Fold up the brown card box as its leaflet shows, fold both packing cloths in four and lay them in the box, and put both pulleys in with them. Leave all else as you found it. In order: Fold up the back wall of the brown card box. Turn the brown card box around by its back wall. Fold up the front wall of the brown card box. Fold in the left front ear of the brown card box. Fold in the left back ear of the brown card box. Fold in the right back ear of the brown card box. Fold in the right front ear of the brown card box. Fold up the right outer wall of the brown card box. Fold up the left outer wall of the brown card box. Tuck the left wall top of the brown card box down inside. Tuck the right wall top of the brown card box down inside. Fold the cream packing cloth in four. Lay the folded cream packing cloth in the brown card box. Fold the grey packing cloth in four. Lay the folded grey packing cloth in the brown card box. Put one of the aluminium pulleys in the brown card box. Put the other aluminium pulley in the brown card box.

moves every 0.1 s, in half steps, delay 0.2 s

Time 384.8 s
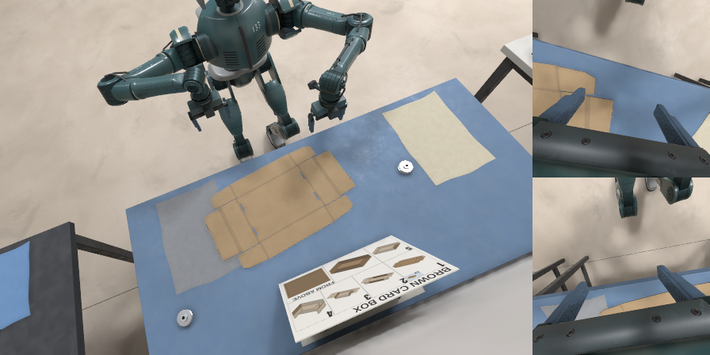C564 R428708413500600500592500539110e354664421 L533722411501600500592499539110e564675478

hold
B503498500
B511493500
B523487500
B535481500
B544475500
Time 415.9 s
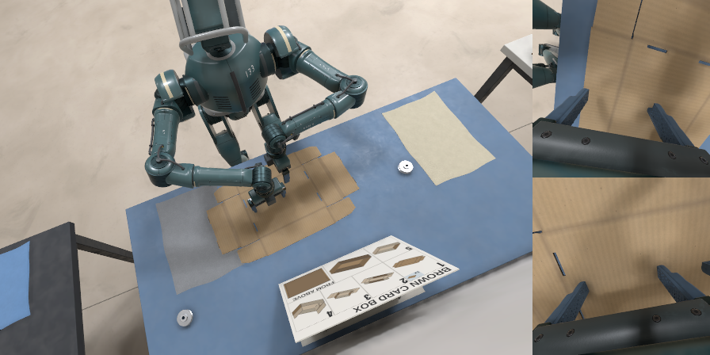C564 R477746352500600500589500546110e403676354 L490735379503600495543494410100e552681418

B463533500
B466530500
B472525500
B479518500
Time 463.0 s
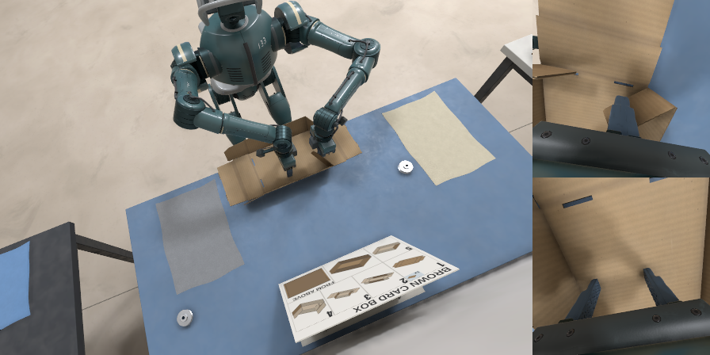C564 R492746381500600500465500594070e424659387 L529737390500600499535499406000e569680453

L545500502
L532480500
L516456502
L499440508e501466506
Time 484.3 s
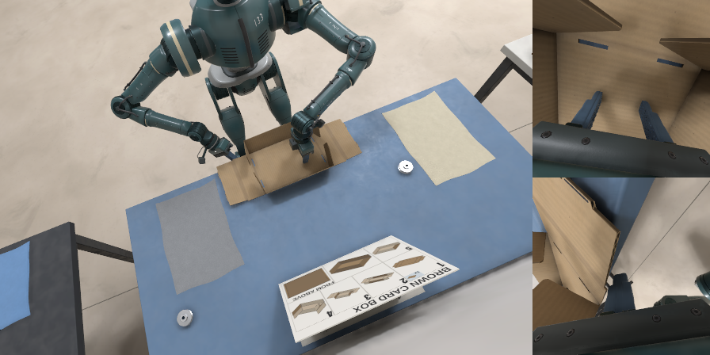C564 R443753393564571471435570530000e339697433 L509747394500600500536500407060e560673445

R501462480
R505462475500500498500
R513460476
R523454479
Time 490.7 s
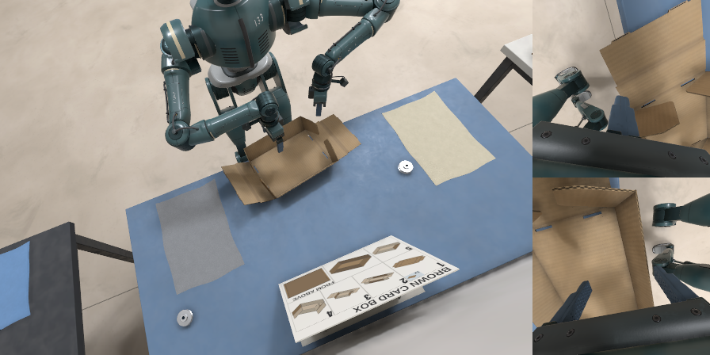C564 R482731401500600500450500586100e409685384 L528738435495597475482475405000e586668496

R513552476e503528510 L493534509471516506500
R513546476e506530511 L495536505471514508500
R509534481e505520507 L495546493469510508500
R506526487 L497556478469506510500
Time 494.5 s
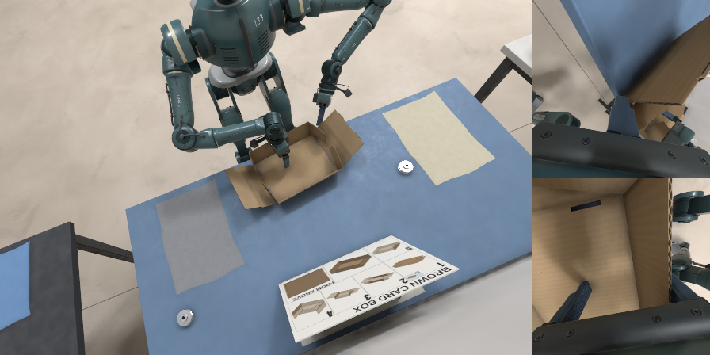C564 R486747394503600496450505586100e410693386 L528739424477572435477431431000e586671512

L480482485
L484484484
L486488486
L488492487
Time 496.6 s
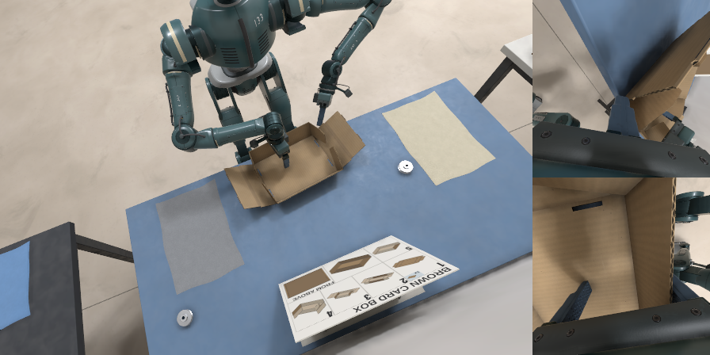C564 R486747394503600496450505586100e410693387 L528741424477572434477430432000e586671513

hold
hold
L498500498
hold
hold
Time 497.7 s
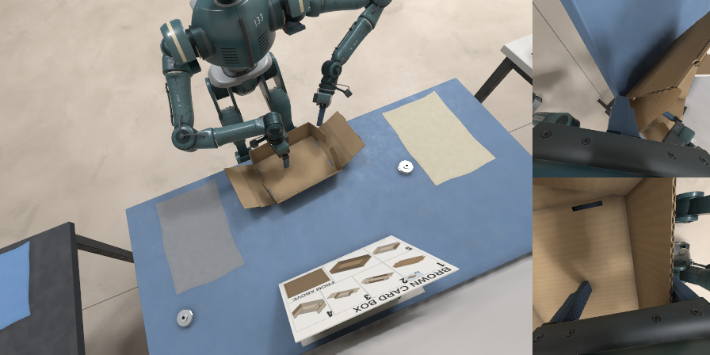C564 R486747394503600496450505586100e410693387 L528741424477572434477430432000e585674514

Le494520513
Le496516513
Le494518513
L500500498e494520513
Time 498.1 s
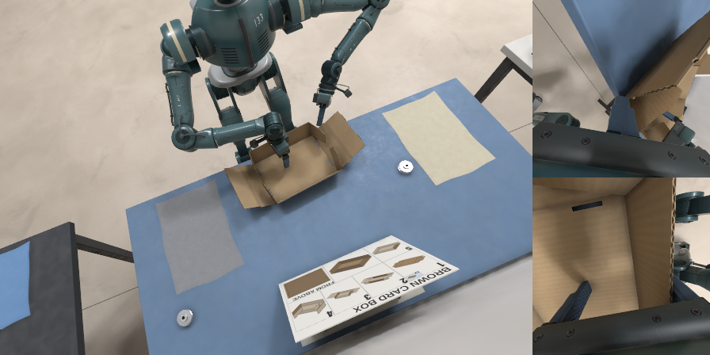C564 R486747394503600496450505586100e410693387 L528741424477572434477430432000e584677516

Le492522513
Le492522513
Le492522513
Le490524514
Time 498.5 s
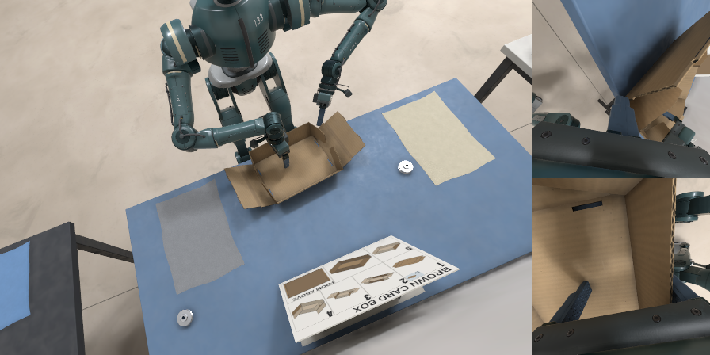C564 R486747394503600496450505586100e410693387 L528741424477572434477431432000e582682519

Le488526516
Le486530516
Le486530516
L500500498500498500500e484532514
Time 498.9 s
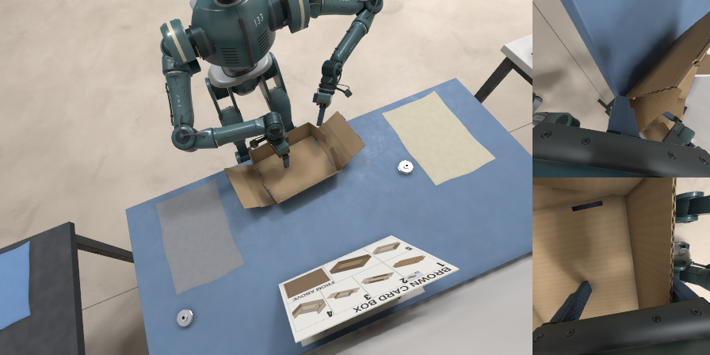C564 R486747394503600496450505586100e410693387 L528741424477572434477430432000e580687522

Le480536517
Le475544522
Le471546522
Le466550521
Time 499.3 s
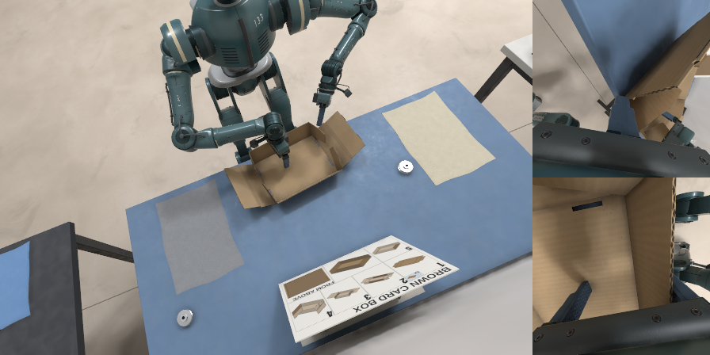C564 R486747394503600496450505586100e410693387 L528741424478572434477430432000e576694526

Le461554522
Le454558520
L502502498e444564518
Le437566515
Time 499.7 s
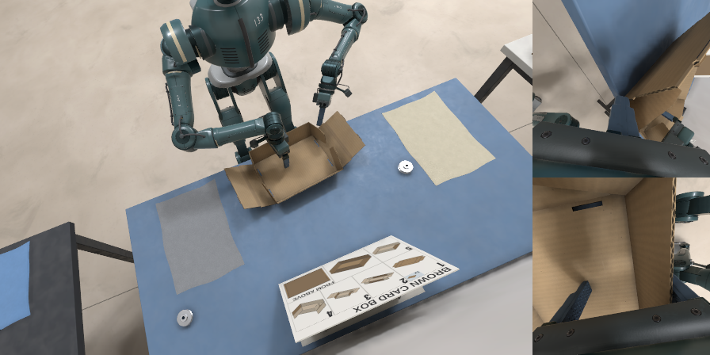C564 R486747394503600496450505586100e410693387 L528741424477572434477430432000e568705530

Le433564509
L500500498e430562503
Le423562498
L503500504500500500540e430548502
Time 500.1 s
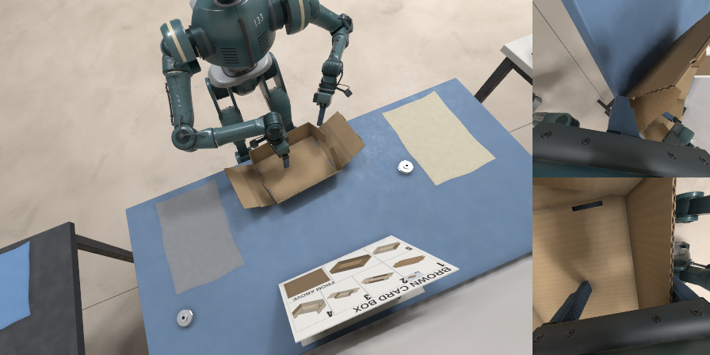C564 R486747394503600496450505586100e410693387 L528741424477572434477431432000e554718532

L511498521500500500540e461514523
L521494534498504500540e497482541
L530492530496512501537e525462539
L537490517494522503500e538458527
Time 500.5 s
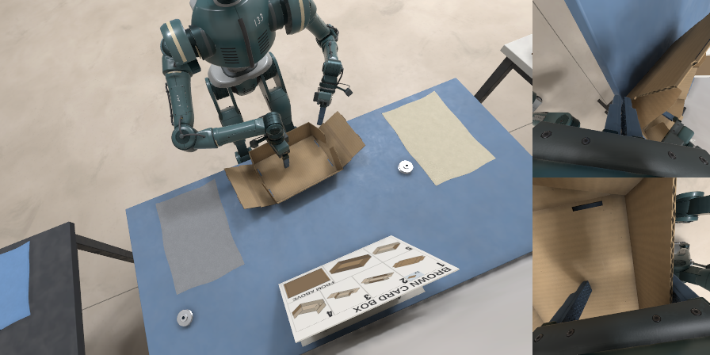C564 R486747394503600496450505586100e410693387 L530741427477572434477430432013e545722536

L540490509493526505500
L541492507493526505500
L541492507492528503500
L540490501492528503500
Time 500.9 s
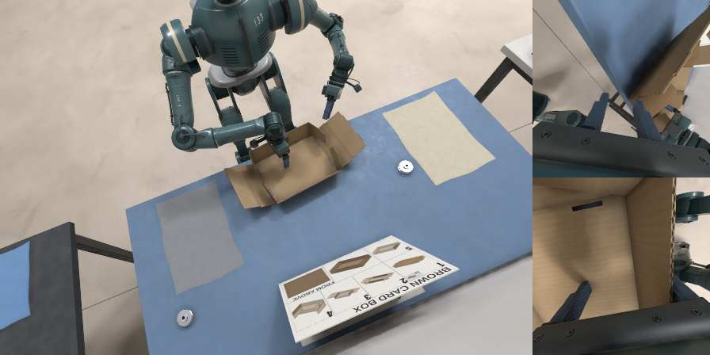C564 R486747394503600496450505586100e410693387 L537738431465568435469427439045e553714540

L535492491493528505500
L532494482495528505500
L532494480495530505500
L534494479495528505500
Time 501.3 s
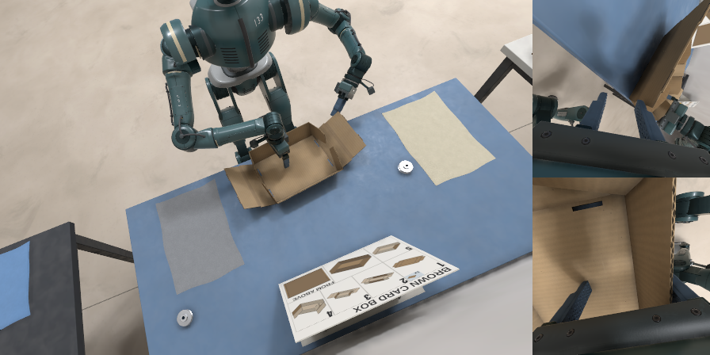C564 R486747394503600496450505586100e410693387 L545737431451564441460423451045e560711535

L534494479495528505500
L530496482495524505500
L517498490496514503500
L506500497
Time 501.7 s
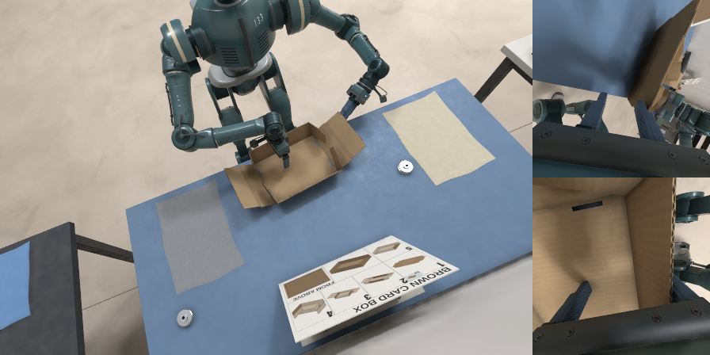C564 R486747394503600496450505586100e410693387 L552735427437559450454419463045e566711524

hold
hold
hold
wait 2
L500502500
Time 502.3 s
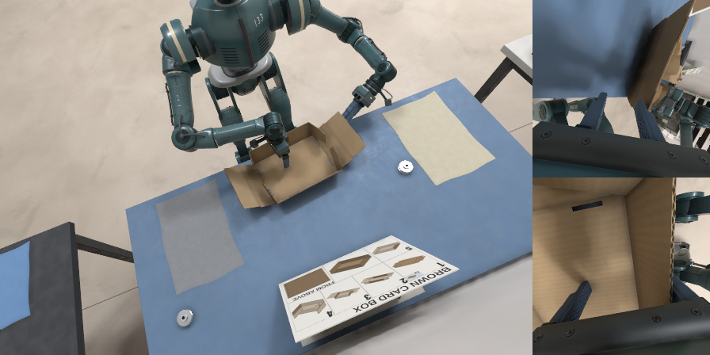C564 R486747394503600496450505586100e410693387 L554735426435558452453419465045e566711523

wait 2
R496520501514502510475 L504502487500504500500
R503516494518502512500 L507502477500506500500
R506516487520502513500 L512502466500510500500
R507516489518502512500 L513504462500512502500
R503518495 L515504460500512502500
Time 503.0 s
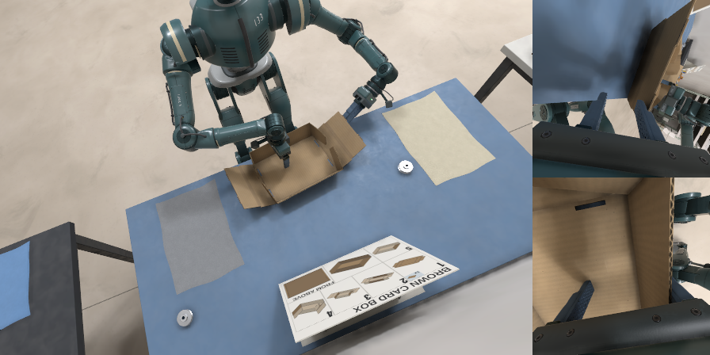C564 R487746392500600500450500587083e413692387 L554735423433558454452419467045e567712517

R500518500511500507500 L514504458500510500500
R496520501509500505500 L514502458500510500500
L515504460500510500500
L514504466500510500500
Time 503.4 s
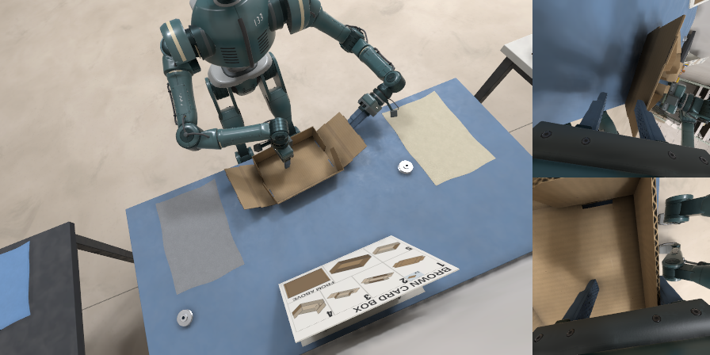C564 R488746391498600504451495587075e414692387 L558736414429558460450418472045e568712504

L510504472500508500500
L506504483
hold
hold
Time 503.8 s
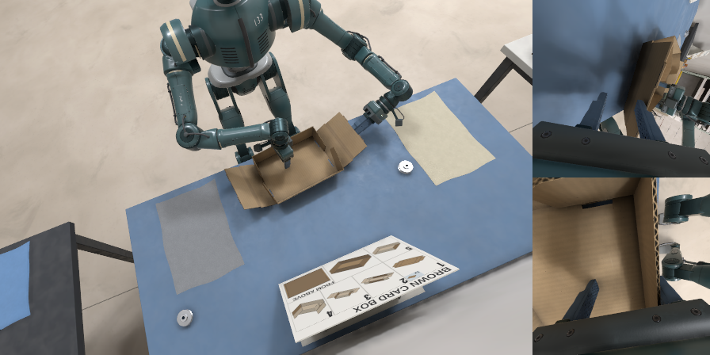C564 R488746391498600504451495587075e414692387 L560736409426557464449418475045e569712496

L502502498
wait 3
L502502498
hold
hold
L495502493
R498522500505500503500 L488502489
L480494487
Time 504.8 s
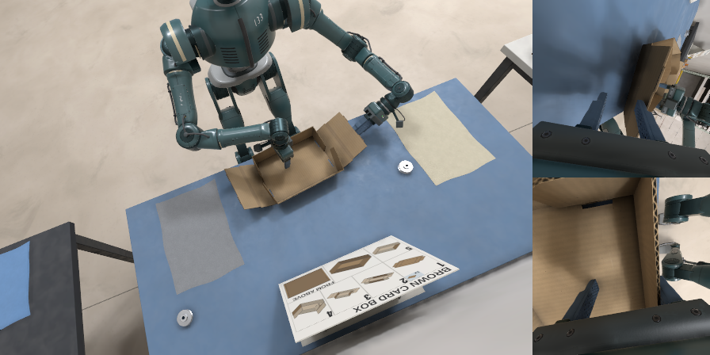C564 R488746391498600504451495587075e414692387 L560736409427557464448418475045e568712495

L476486485
L471478482
L469476482
L465478481
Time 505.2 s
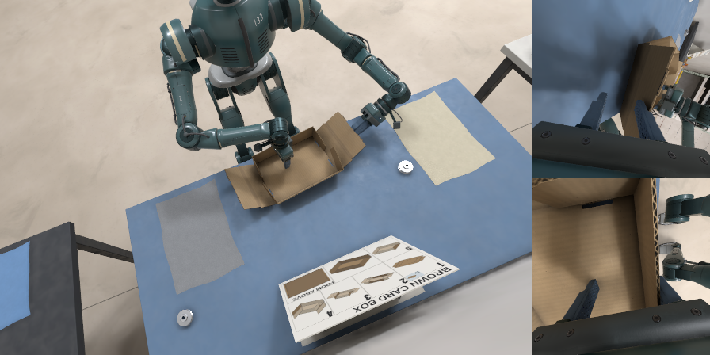C564 R488746391498600503451496587075e414692387 L554733406427558464448418475045e568712494

L461484479
L459488477
L461494477
L459496477
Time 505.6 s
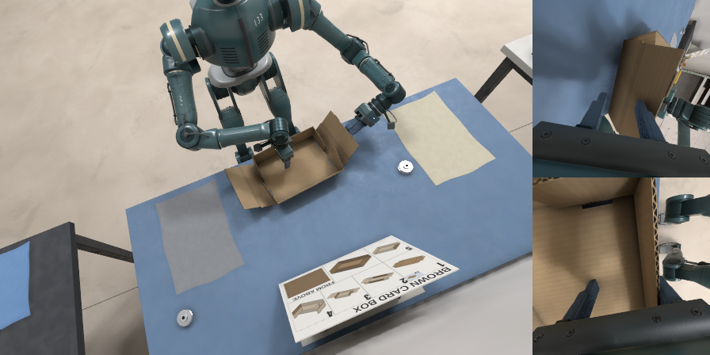C564 R488746391498600503451496587075e414692387 L547729402427558464448418475045e567713492

L459498477
L459496479503502495500
L461494479505500493500
L465496481505500491500
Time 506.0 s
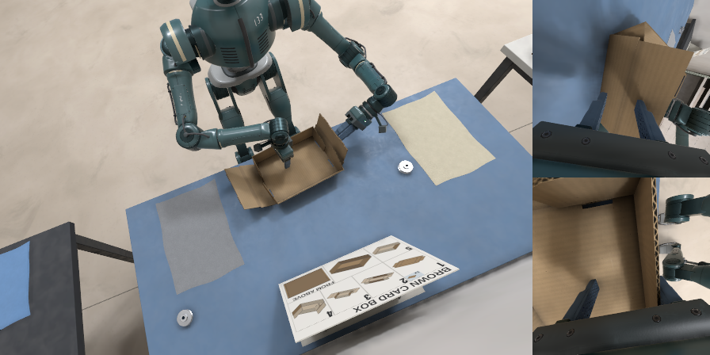C564 R488746391498600503451496587075e414692387 L538728398427559464447419474045e564715488

L469500482504500487500
R496520503 L472508484508502483500
L478514487511500480500
L485516490511500478500
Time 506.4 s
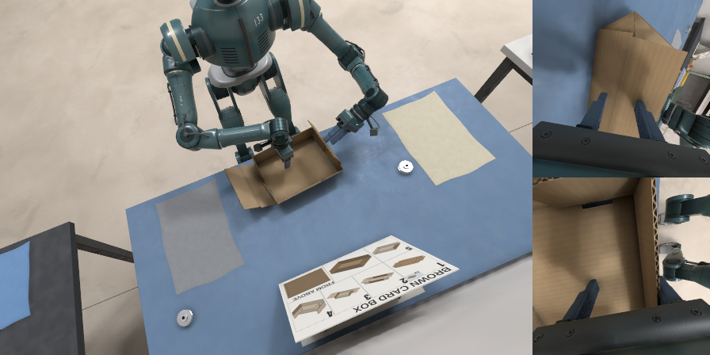C564 R488746391498600503451496587075e414692387 L532727395432565466441424471045e564714483

L489514493511500478500
L491512495511500478500
L493514495513500478500
L493514495511502480500
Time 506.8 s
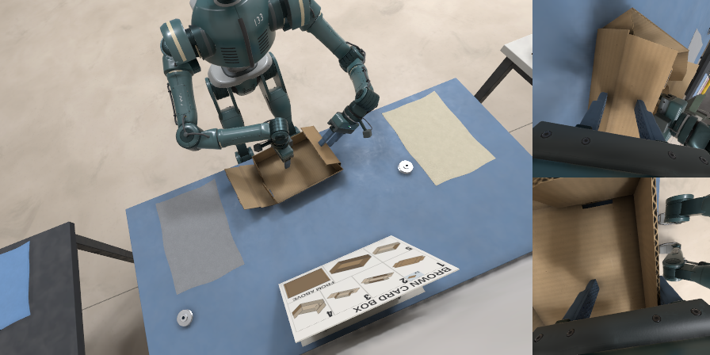C564 R488746391498600503451496587075e414692387 L530729393443577472431437466045e564711479

L495512497510502483500
L498512498508500485500
L498512498507500489500
L498510498505500493500
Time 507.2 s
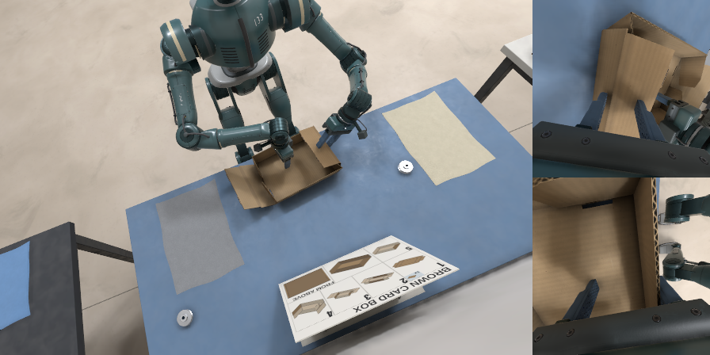C564 R488746391498600503451496587075e414692387 L529730393454586477423449463045e564709474

hold
hold
L496514499507500489500
L495518497511500480500
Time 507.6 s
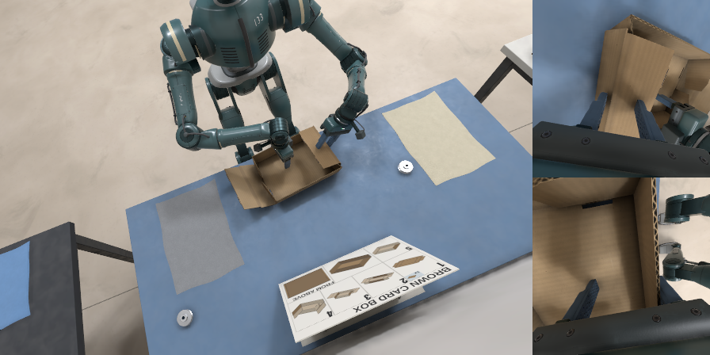C564 R488746391498600503451496587075e414692387 L529731393458588479421453461045e564708473

L495522497515502474500
L495524497515500474500
L496526499515500474500
L496526499513500478500
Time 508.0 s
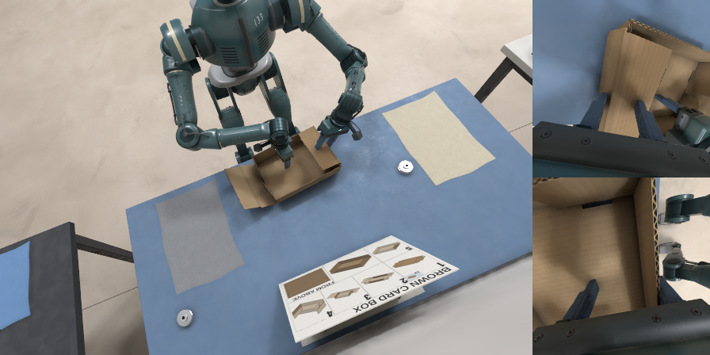C564 R488746391498600503451496587075e414692387 L528732393473595486414470458045e563705467

L496528499511500480500
L496528499510500483500
hold
L498516498504502497500
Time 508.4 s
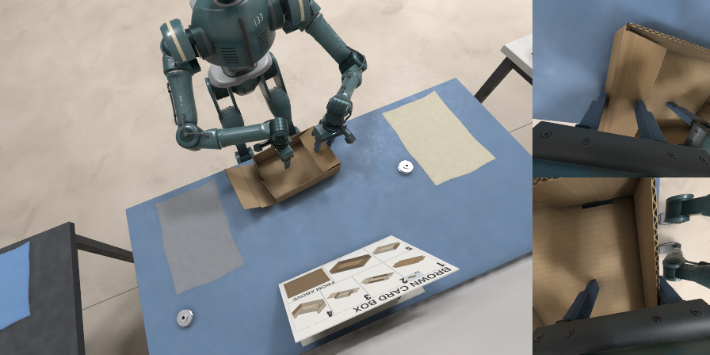C564 R488746391498600503451496587075e414692387 L528735393486599492411484456046e561704462

L498512498
hold
hold
L498516498505500495500
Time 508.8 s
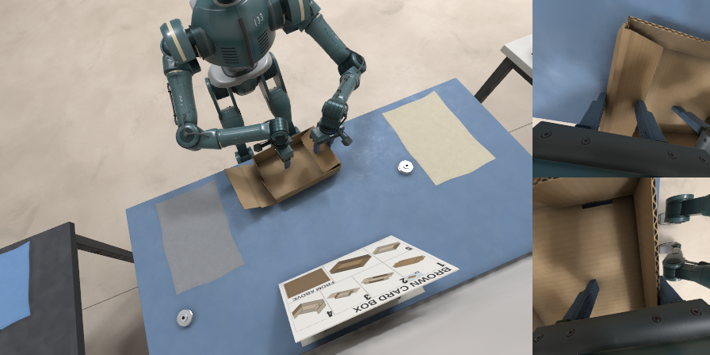C564 R488746391498600503451496587075e414692387 L528736393490599494411488457046e560703462

L498522498509500489500e496490486
L496526499508500487500e500486486
L498526498507500489500e501490490
L498526498e497498494
